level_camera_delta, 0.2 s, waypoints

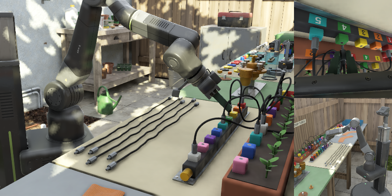R 256 314 993, 71 70 2, -2 0 100, 12. Base. Camera 405, 0 28 96, 100 -1 0

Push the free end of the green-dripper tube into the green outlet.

R500502500500500499488 B500500500
